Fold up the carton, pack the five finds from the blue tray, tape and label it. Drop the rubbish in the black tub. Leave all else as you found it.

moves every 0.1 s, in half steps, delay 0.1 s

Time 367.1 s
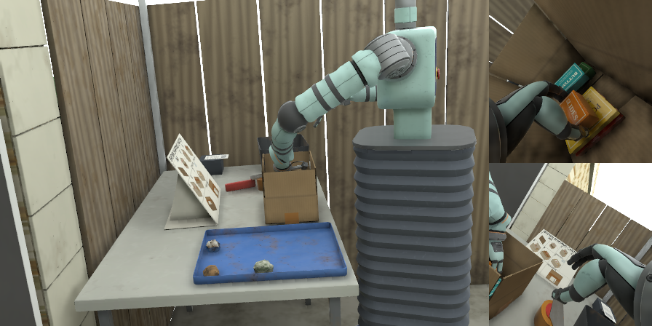C515 R558591754452582468415447492051t513507604i518571605m503572605e670568765 L529647691500600491497491400053t512493604i517428605m503428605e533561612

Lt500501500i500499500m500499500
Lt500501500i500498500m500498500
Lt500502500i500498500m500498500
Lt500506500i500494500m500494500
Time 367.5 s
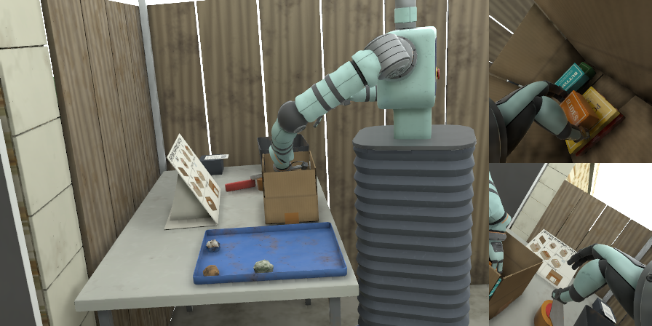C515 R558591754452582468415447492051t513507604i518571605m503572605e670568765 L529647691500600491497491400057t512496604i517426605m503426605e533561612

Lt500507500i500493500m500493500
Li500495500m500495500
Lt500502500
hold
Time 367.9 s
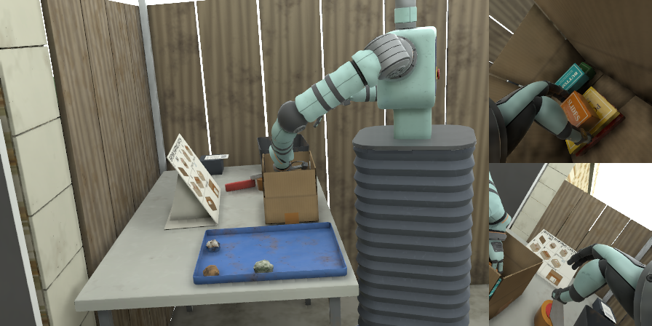C515 R558591754452582468415447492051t513507604i518571605m503572605e670568765 L529647691500600491497491400071t512503604i518419605m503419605e533561612

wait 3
L502498499
L502480499
L500458497
L500436497
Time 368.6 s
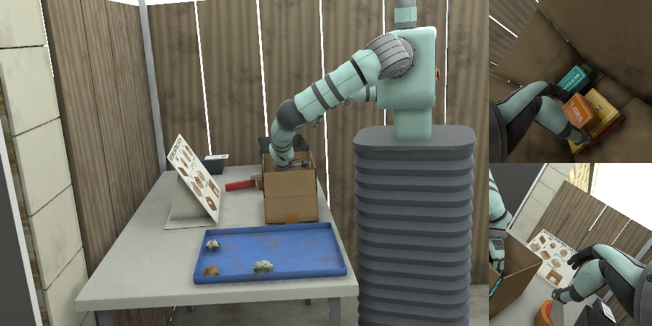C515 R558591754452582468415447492051t513507604i518571605m503572605e670568765 L530644691500600491497491400070t512502604i518419605m503419605e532560611

L500420500
L502408499
L502398499
L502394499
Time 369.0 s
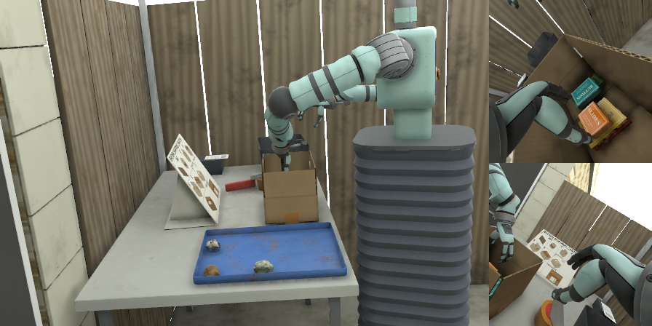C515 R558591754452582468415447492051t513507604i518571605m503572605e670568765 L529625691499600492497492400070t512502604i518419605m503419605e527549606

L502400499
L502438499
L502480499
hold
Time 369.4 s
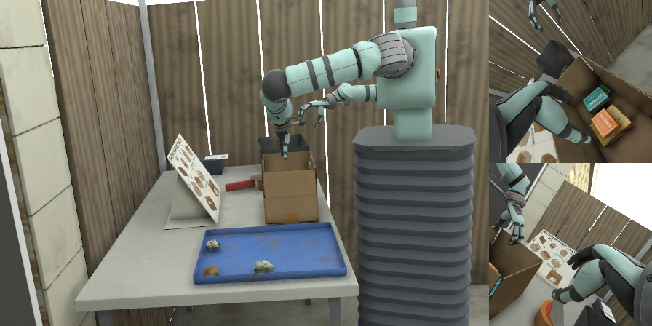C515 R558591754452582468415447492051t513507604i518571605m503572605e670568765 L530608691499600491497491400070t512502604i518419605m503419605e523537603

hold
B498498505
B493491518
B487481534
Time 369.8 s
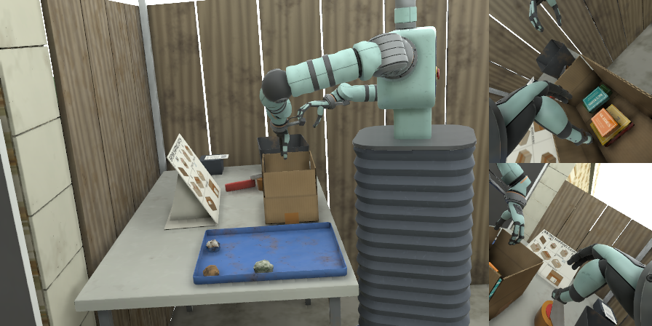C515 R557591753453582467415447491051t513507604i518571605m503572605e670568766 L529608690500600491498491400070t512502604i518419605m503419605e523537603

B483473549
B480469558
B479468560
B481470555
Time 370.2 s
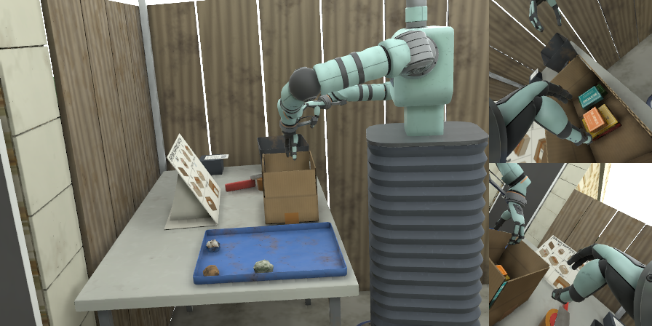C515 R555591751458582460418447478051t513507604i518571605m503572605e664568779 L537608684501600491514491401070t512502604i518419605m503419605e542537597

B484476543
B490485527
B496495511
hold
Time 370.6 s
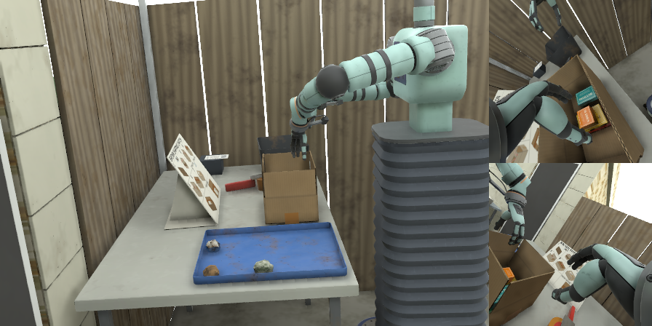C515 R552591749463581456421447469051t513507604i518571605m503572605e657568791 L542608681502600491525491404070t512502604i518419605m503419605e559537595

hold
hold
hold
hold
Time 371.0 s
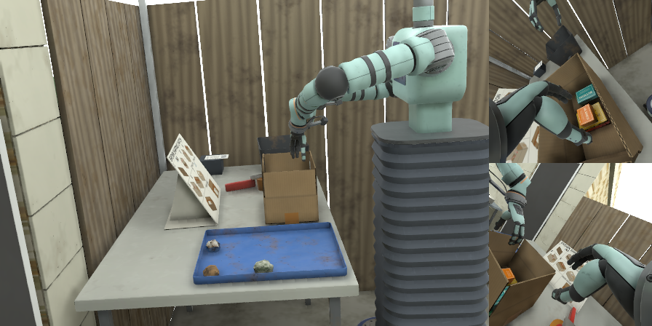C515 R552591748463582456421447469051t513507604i518571605m503572605e657568791 L542608680502600492525491403070t512502604i518419605m503419605e560537594

R502506499e500502503 L502508499e502512499
R500520497e498512507 L500522497e502532496
R500538497e496526508 L500538497e500552494
R502550499e498536507 L502550499e500562494
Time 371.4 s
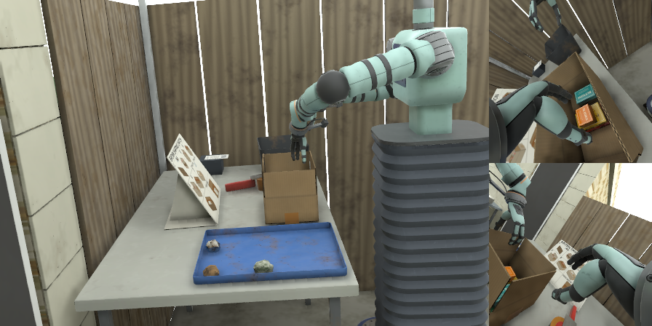C515 R552594748463582456421447469051t513507604i518571605m503572605e657569791 L542611680502600492525491403070t512502604i518419605m503419605e560540594

R500554500e498540501 L500552500e500564497
R502544499e498536501 L502544499500500500500e499554496
R502534499e498532504 L502536499e496546495
R502534499e500532506 L502534499e496546495
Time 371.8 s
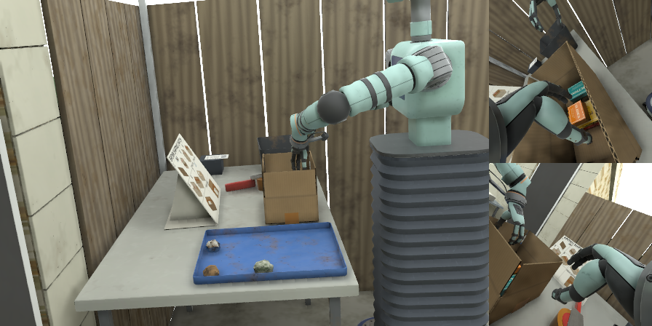C515 R552605748463582456421447469051t513507604i518571605m503572605e656578792 L542622680503600491525491404070t512502604i518419605m503419605e560553593

R502526499e499526508 L502528499e495542494
R502510499e499512508 Le495526494
hold
hold
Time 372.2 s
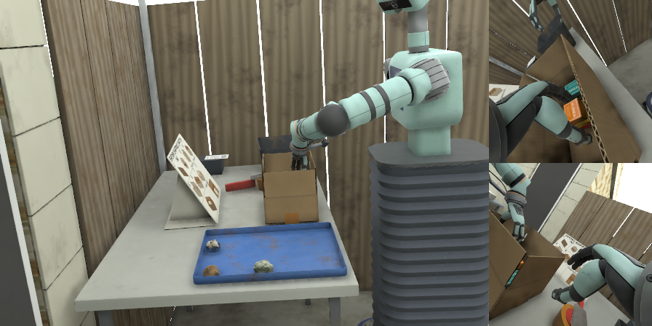C515 R552610748463582456421447469051t513507604i518571605m503572605e656583794 L542627680503600491525491404070t512502604i518419605m503419605e559562592

hold
hold
R492486491501490502500t499498500i500502500m500502500 L496476485506490500500t501498500i500501500m500502500
R482472481503478503500t499493500i500507500m500507500 L490450472513478500500t501495500i500504500m500505500
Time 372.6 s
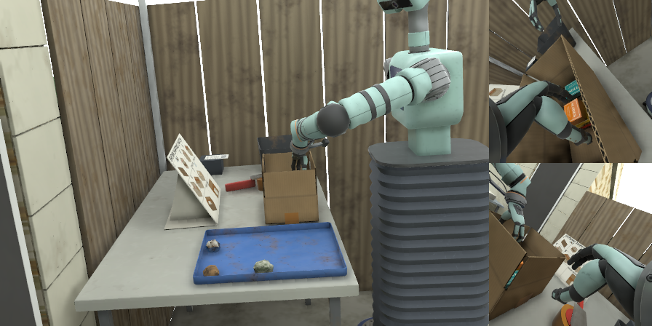C515 R552609748463582456421447468052t513507604i518571605m503572605e656583794 L542626680503600492526492404070t512502604i518419605m503419605e559562592

R474466475504470505500t500487500i500513500m500513500 L484440459520470496500
R470466470505466506500t500484499i500513500m500516500 L480440449525464495500t500495500i500504500m500505500
R467472467508464506500t500482495i500517495m500518496 L479446444526458494500t500495500i500504500m500505500
R466482466508462506500t500483493i500517492m500518493 L477458444529456491500t500495500i500504500m500505500
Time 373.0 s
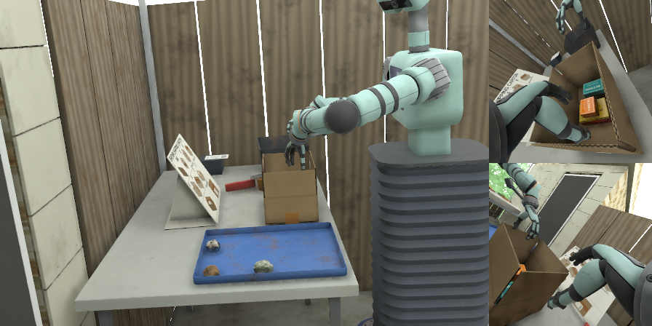C515 R546602742471582451433446449080t513493604i518585605m503586605e644583795 L538612671505599509549505413060t513497604i517424605m503425605e563557578

R466492466508462506500t500482490i500517489m500517490 L474470444529456488500t500495500i500504500m500505500
R466500469508462506500t499487492i500513491m500513492 L475482445528454487500t500496500i500504500m500505500
R466508469508464506500t500492495 L476496450527454485500t500496500i500504500m500505500
R466518466511466507500t500497497 L474508454526456484500t500496500i500504500m500505500
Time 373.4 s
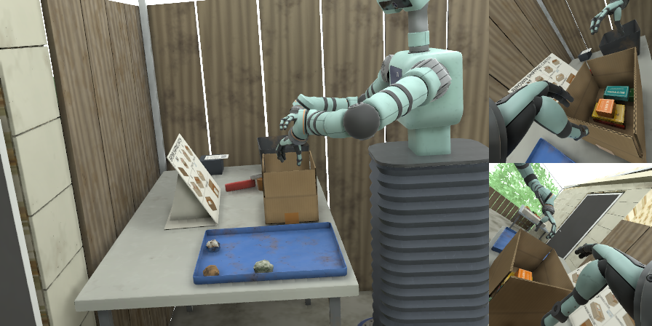C515 R538600735482584449454447429080t512474595i518604595m503605596e626584792 L532606660507594532576516437049t513491605i517429605m503431605e573559564

R466528463512466505500 L474518459527456483500t500496500i500505500m500505500
R466536463512466505500 L476530465526456481500t500496500i500505500m500505500
R464546463512468505500 L476548478522456479500t500496500i500505500m500505500
R464558460514470504500 L475564489519458479500t500496500i500505500m500505500
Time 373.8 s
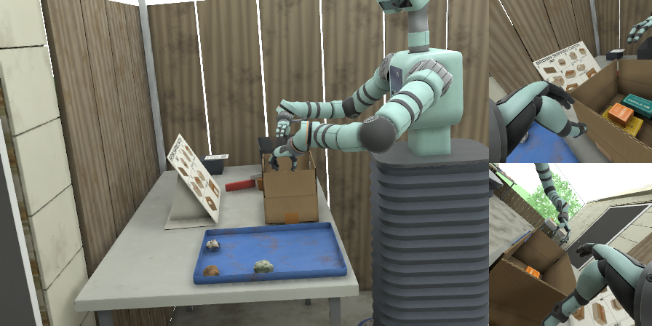C515 R530608727492588452478452415080t513472593i518606593m503607594e609585785 L526611652506585552594512470039t513487605i517434605m503437605e581567558

R467562460514474504500 L480572504515464480500t500496500i500505500m500505500
R472558466511480504500 L486570514510470484500t500496500i500506500m500505500
R487534482507488502500 L495542512504482492500t500496500i500506500m500505500
R499510496 L501514504t500496500i500506500m500505500
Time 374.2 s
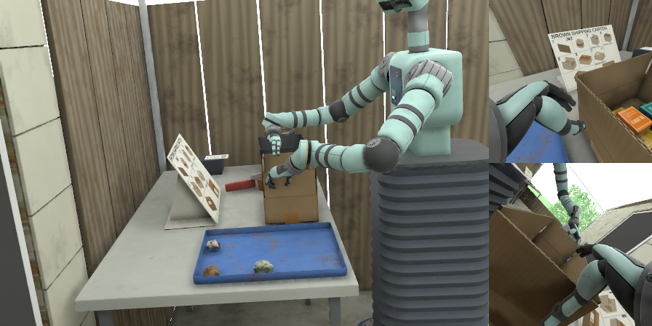C515 R523620719498591458496458409080t513472593i518606593m503607594e594586772 L521625654503579562600500495029t513483605i517440606m503443605e585582564

R503500500 Lt500496500i500506500m500505500
Lt500495500i500506500m500506500
Lt500495500i500506500m500506500
Lt500495500i500506500m500506500
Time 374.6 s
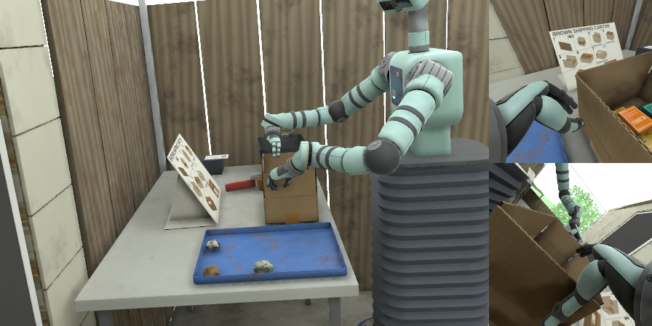C515 R523621719498591459496459409080t513472593i518606593m503607594e592586771 L521625654503579561600500496018t513478605i517447606m504449606e586584565

L501500502t500495500i500506500m500506500
Lt499495500i500506500m500506500
Lt499495500i500507500m500505500
Lt500495500
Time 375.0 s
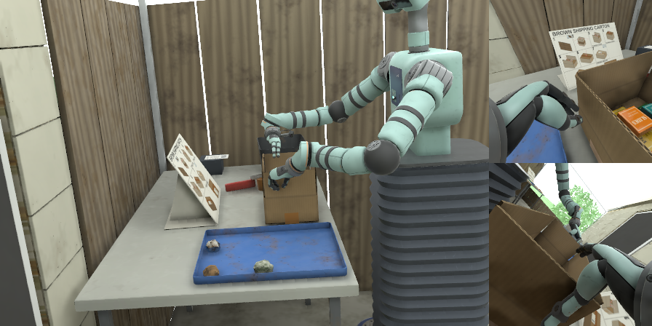C515 R523621719498591459496459409080t513472593i518606593m503607594e593586771 L521625654503579561600500496005t513472605i517454606m503456606e586584565

Lt500495500
Lt500494500
R499496490 L502498509t500494499
R500490472500502500500 L502492522501502502500t500495498i500502499m500501499
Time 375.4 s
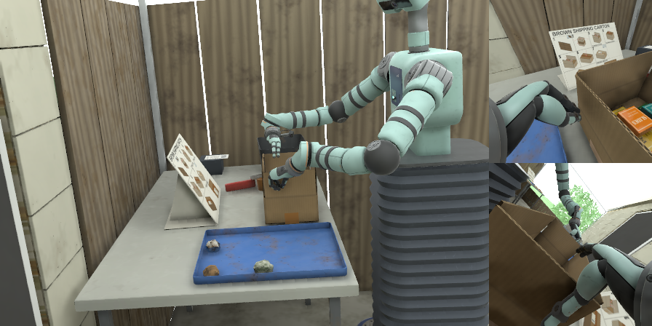C515 R523621719498591459496459409080t513472593i518606593m503607594e593586771 L521625654503579561600500496000t512468605i517459605m504458606e586584565

R499490462 L500490528i500502499
R500494463 L502492530500502500500
R500500463 L504498536t501495499m500501500
R499506459 L505504543m500501500
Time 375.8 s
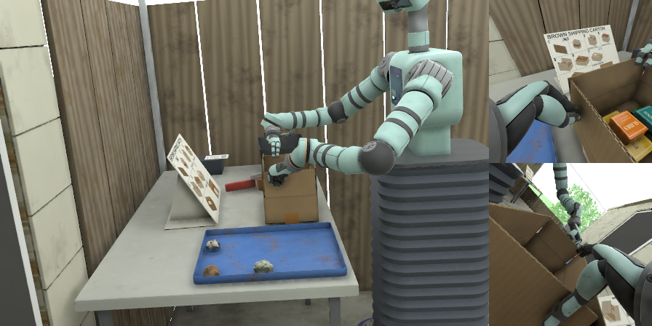C515 R522619712498591459495459409080t513472592i518606593m503607594e591587769 L521624661503579561600500494000t512468604i517461604m504459605e583585569

R499512459 L506510547
R500516463 L506518545
R502524465501500502500 L506526539
R501530467506498500500 L504530533500498500500t503489497i500503499m500502499
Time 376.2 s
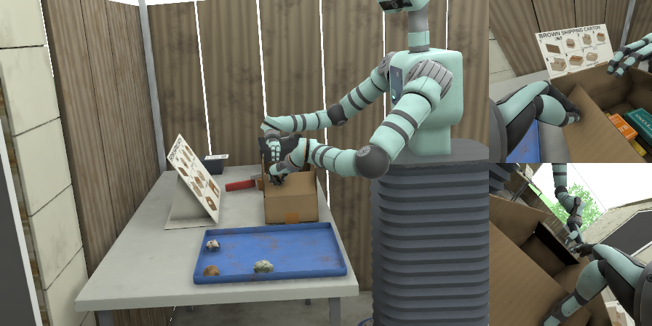C515 R522622704498592460495460409080t513471592i518606593m503607594e590589765 L522626670503579561600500494000t510467605i517461604m503459605e582589576

R501536470513498500500 L503532526t504484494i499507497m500504498
R502542475521498500500 L504534517503498500500t504482493i499509496m500504498e505516519
R504546476531498500500t499502502 L505530512t503485493i499508496m500503498
R502546480536500499500 L504522507500498500500t504484493i500510496
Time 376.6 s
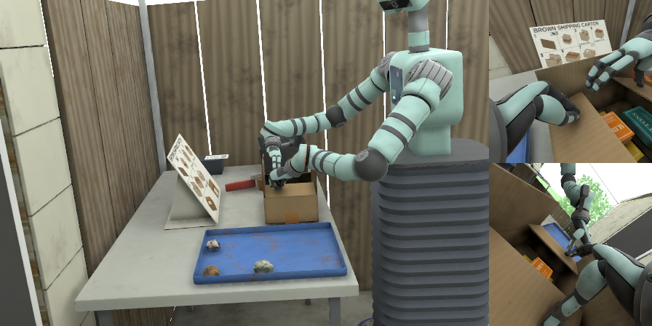C515 R522630699499596473496473404080t513471592i518606593m503607594e587589760 L522632674502578562600500495000t511465604i516460605m503461603e582593582

R501544486536500499500 L503516503t504482492i500511495m501503499
R504538492531498500500 L503510500500498500500
R502528496521498500500t499503502 L503482495t504483493
R502514499 L501438483
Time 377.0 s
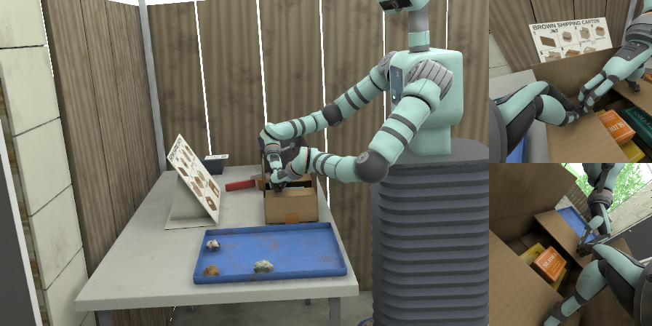C515 R522638697500600498497498400080t513471592i518606593m503607594e583587756 L522634675502579562600500497000t511465604i516460605m504461604e583595583

L506408476t503490496i501506497m500502499
R503506500500500500500 L518400477t502499499i502500500m500499500
Rt498503502 L532404486498500504500i502500500e487462469
Rm500499501 L548416499498498510500m500499500e493478480
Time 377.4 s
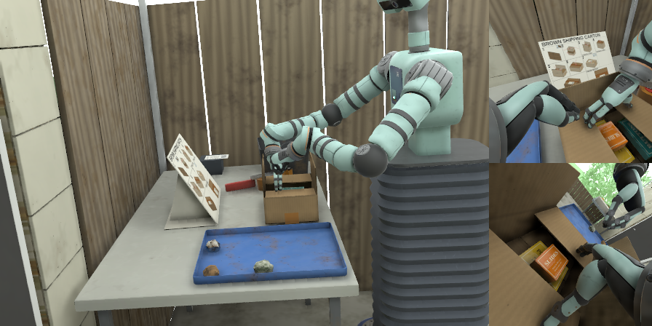C515 R522639697499600500497500400080t513472592i518606593m503607594e582587755 L524614670501579562600501497000t511466604i517459605m503460605e581588577

L557438512494498521500
L556464523490496535500
Rm500498501 L550482529488494544500
Rt499504503 L544494531486492548500m500501500
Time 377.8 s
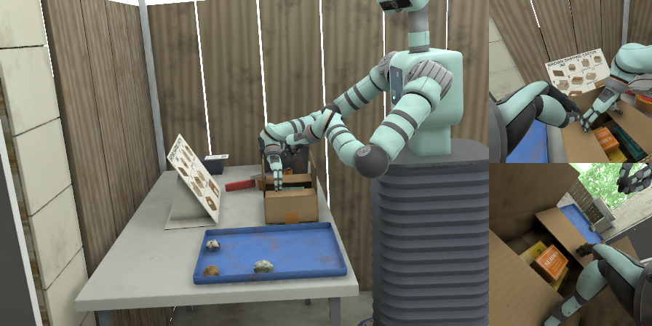C515 R522639697499600500497500400080t513472592i518606593m503607594e582587755 L535602673483581557598521499000t512466604i518459605m503459605e581589576

L540502532487492550500e526548543
L540506532487492550500e523538540
L540506532487492550500e522534542
L538508533486492551500e519530541
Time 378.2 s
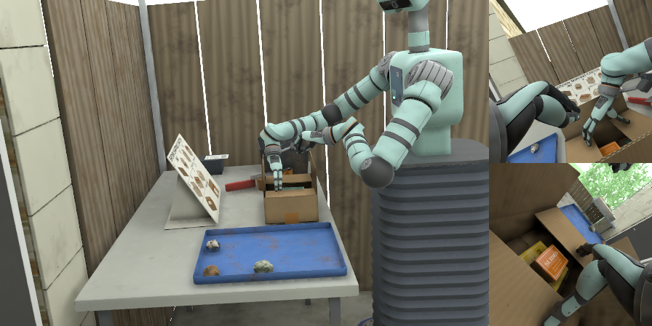C515 R522639697499600500497500400080t513472592i518606593m503607594e582587755 L543602680450573547583556501000t512466604i518459605m503459605e587599585

L538510533486492551500e513524541
Rt499505503 L537510532486492548500e511518541
L534508531486494548500e508516540
L534510531487494550500e505512543
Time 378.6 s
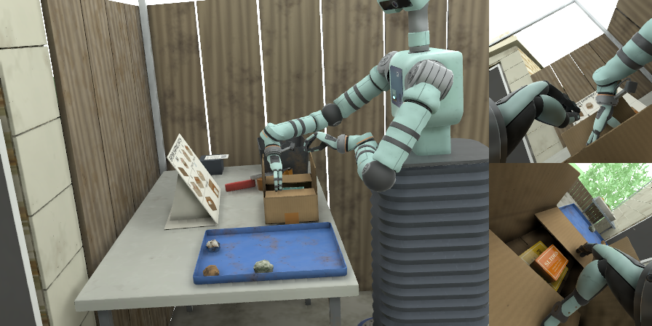C515 R522639697499600500497500400080t513472592i518606593m503607594e582587755 L550603686423553535556583498000t512466604i518459605m503459605e590605595

Rm500498501 L525522533488494544500e503510544
L508540538490496535500t501497499e504508549
L496544529495498522500e504506539
L487528513i500502499
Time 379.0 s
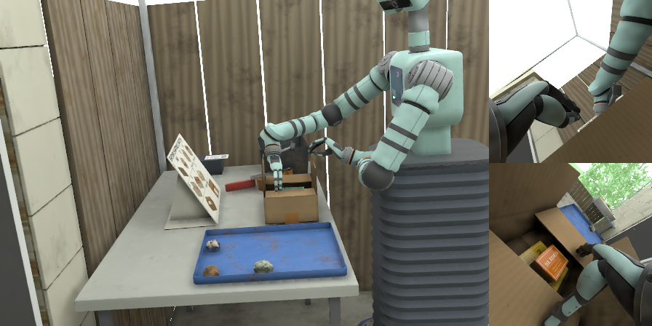C515 R522639697499600500497500400080t512472592i518606593m503607594e583587755 L553608694409529528528596492000t512466604i518459605m503459605e592608605

Rt499504502m501497501 L480516501
L476510496497500497500
L472510498498500494500
L467512499498500494500
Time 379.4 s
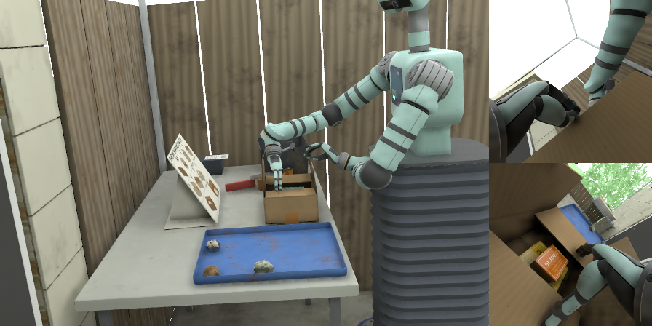C515 R522639697499600500497500400080t512473592i518606593m503607594e583587755 L549611695408528528527596491000t513464603i519458605m503459605e591607607

Rt500503502i500499501m500498501 L463514500498500494500i499503499
Rt501507505i500495503m500497502 L457516499498500494500t500501500
Rt501512507i500492504m500495502 L456520500499500493500
Ri500492504 L457524499498500488500i500503499e483488504
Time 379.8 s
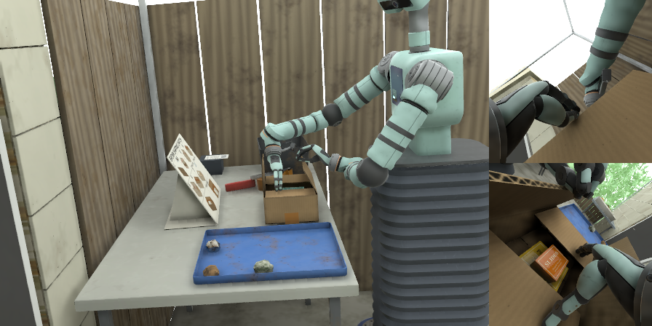C515 R522639697499600500497500400080t512475594i518602595m503606594e583587755 L540614696410533528531594490000t512464603i518457605m503459605e588605608

Rt501509505i500496502m500496502 L459530498496500485500e483488504
Rt500503502i500500501m500499501 L460536499494500484500e487490506
Rt500499500i500502499m500501500 L463542500495500481500e490494506
Rt500497499i500503499 L469546500493500480500e492494506
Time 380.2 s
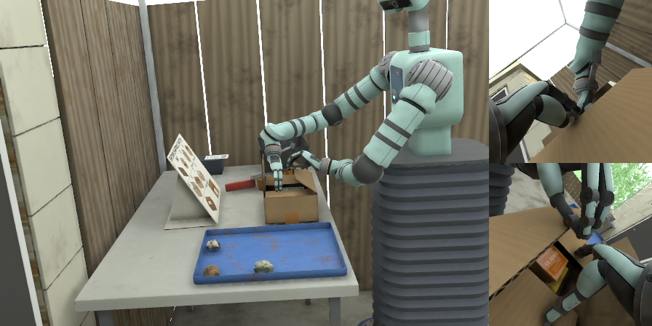C515 R522639697499600500497500400080t512480597i518600597m503604595e582587755 L533621696413543526541590487000t512465603i519458605m503459605e585604609

Rt500497498i500503498m500501500 L474550501492500478500e494496508
Rt500497498i500503498m500502500 L480554498494500477500e496498508
Rt500497498 L489544499496500483500
Ri500502499 L494522500498500491500
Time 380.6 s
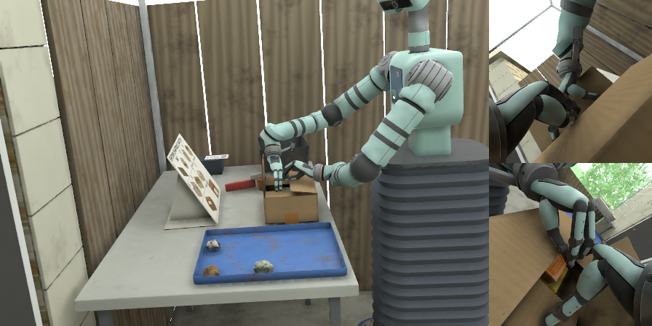C515 R522639697499600500497500400080t512476595i518603595m504605595e582587755 L528632696421557524554582483000t512464603i519458605m503459605e584603611

Rt501498498m500501499 L502494499500500500500
L509460498501500504500
Rt500498499 L517442499502500509500
L526440499503500510500e496496485
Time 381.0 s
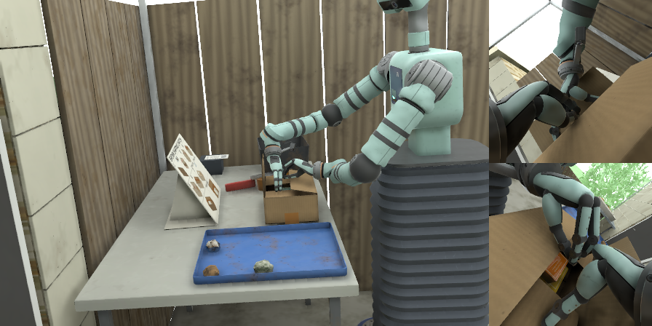C515 R522639697499600500497500400080t513475594i518605594m504606594e582587755 L529627696421557524554582483000t512465603i519458605m503459605e584603610

Rt500502502i500499501m500499501 L524442501t500498499
Rt500502501 L515444503499500498500t500499500
Rt500501501i500499500m500500501 L507458505499500496500
L503482503
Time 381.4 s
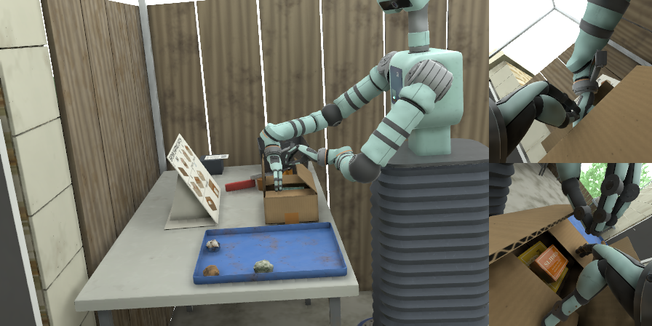C515 R522639697499600500497500400080t513475594i518604595m504606594e582587755 L533615696421556524553583483000t512465603i519458605m503459605e583602607

Rt500499499i500501499 L503496500t501498500
hold
hold
R503486500m500501500 Li499502499
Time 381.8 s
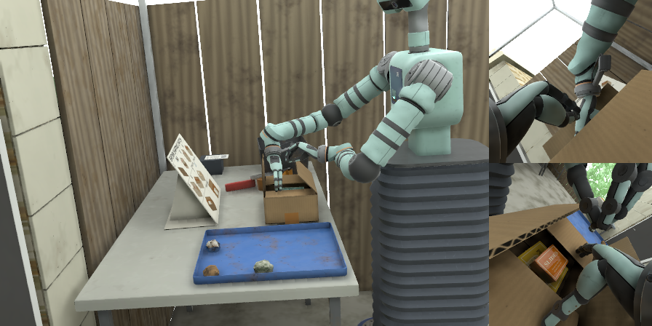C515 R522639697499600500497500400080t513474594i518605594m504606595e582587755 L533614696421556524554583484000t512465604i519458605m503459605e583602607

R503464503t500498499i500502499m500502499
R503438519t500497498i500503498m500503498
R504420539t500496497i500503497 Lt501498499
R504422567m500502498
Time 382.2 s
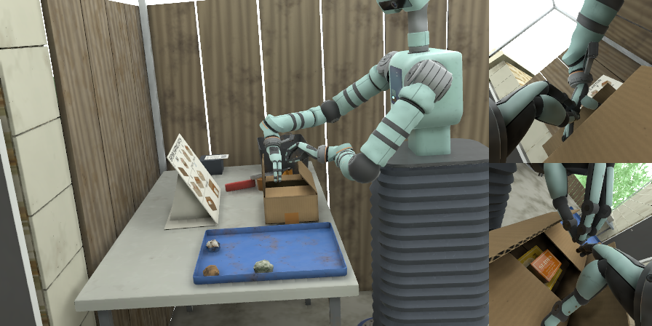C515 R522628699499600500497500400080t513472592i518607593m504608593e582584759 L533614696421556524554583484000t512465604i518458605m503459605e583602607

R505436590 L500494500
R513446599 L483468501
R519450601 L462444501e466470500
R522452586 L439460499499500498500e459462501
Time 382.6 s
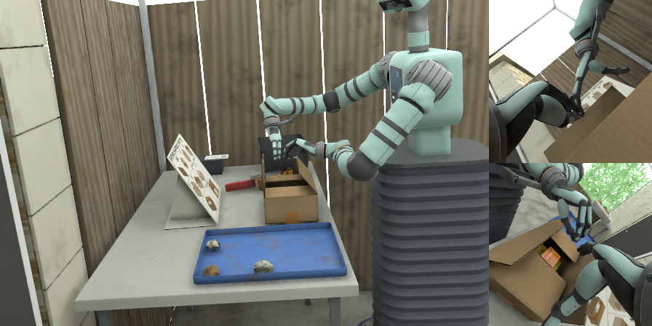C515 R524614719499600500497500400080t513470590i518608591m504609592e586576773 L530609697421556524554583484000t512465603i518458605m503459605e582601607

R523458564 L421486499e463462505
R517474536 L412498498500500497500e465462511
L413504499499500496500e468462514
L423522499e477472519
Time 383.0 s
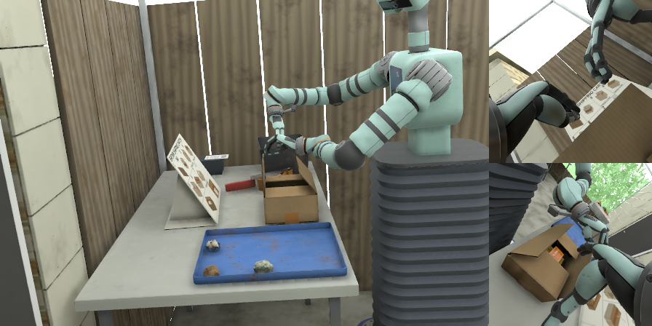C515 R528607730499600500497500400080t513470590i518608591m504609592e591570782 L512606697422558524555582483000t512465603i518458605m503459605e573592609

L441538498
L479532497
R503500500 L516518497
L531512497
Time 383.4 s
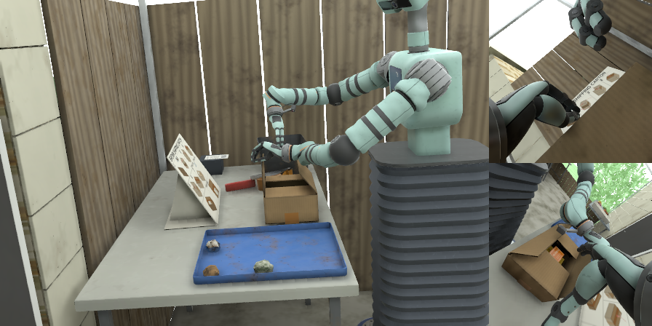C515 R527607731500600500497500400080t513470590i518608591m504609592e592570783 L503612697422558523556581483000t512465603i518458605m503459605e571590612

L533512496500500497500
L534512497
L534514497499500496500
L537516498497500490500e508510491
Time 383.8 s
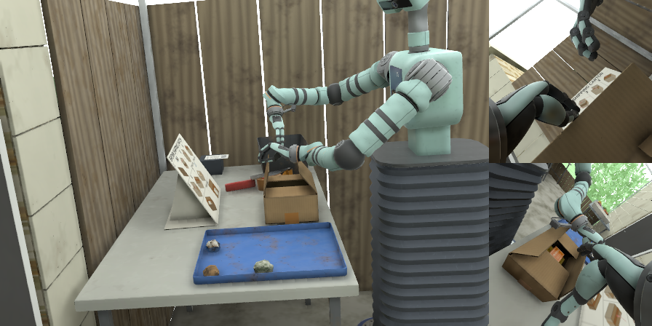C515 R527607731500600500497500400080t513470590i518608591m504609592e592570783 L509613696423560523557580483000t512463603i518457605m503458605e573592611

L540520498494500484500t500501500i500503499e506508492
L538526499492500478500
L534530500493500472500
L531536500490500466500
